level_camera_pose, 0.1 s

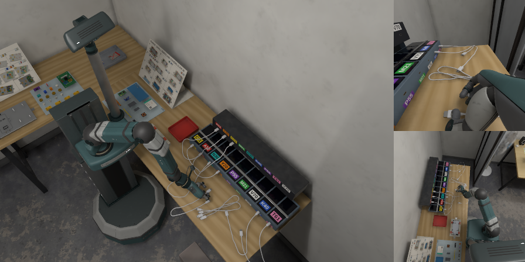R 9 1668 754, 59 72 37, 39 15 -91, 15, tips 17 26 106, 17 68 107, 6 43 74. Base. Camera 1703, -2 82 57, 100 3 0
R502917439559572537539515409015t500500500i500500500m500500500 B500500500

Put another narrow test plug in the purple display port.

R498917429562573530539505408015i500499500
